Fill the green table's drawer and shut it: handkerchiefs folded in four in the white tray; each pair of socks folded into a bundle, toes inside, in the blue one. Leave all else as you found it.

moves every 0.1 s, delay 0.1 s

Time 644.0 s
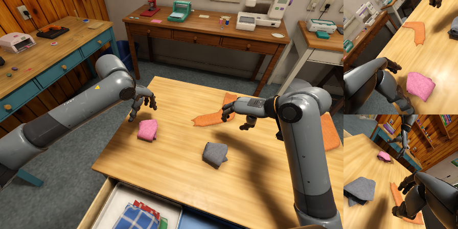C549 R556608342497598519419486558045t517516623i526578624m506577625r487540566e587615250 L474614358487598484439479423096t517513622i529397624m506394625r483400622e403580285 E493549

Rt500497501i500504501m500502500r500500501
Rt500489502i501513502m500509501r500498513 Lt500501500
Rt500479500i502519501m500519501r500511539
Rt500476498i502523498m500525500r497547553
Rt500482497m500521499r495564540
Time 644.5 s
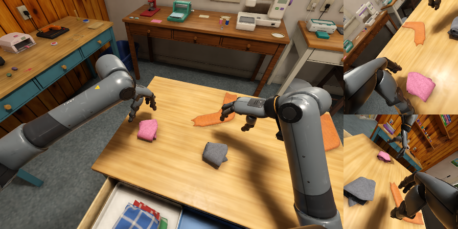C549 R556608342497598519419486558075t517501625i528594626m506591626r487542594e587616250 L474614358487598484439479423096t517513622i529398625m506393625r482393621e403580285 E493549

Rr496548517
Rr498523500
Rr499512498
L500500500500501500500
R497500497499499500500 L501499500500504499500
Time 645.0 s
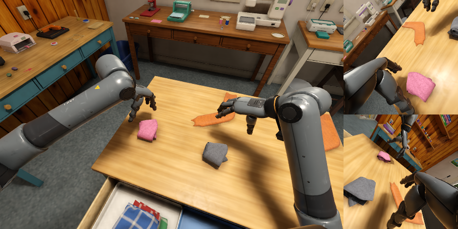C549 R556608342497598519419486558096t516487622i529606624m506607625r482604622e587616250 L474614358487598484439479424096t517513622i529398625m506393625r482393621e403580285 E493549

R494500494498498500500e497502502 L502499499500507498500
R491500492497498500500 L502499498500509498500
R490500492496498500500 L503500497500511498500
R490500491496497500500 L503499498500512498500
R489500491496497500500 L503499497500513497500
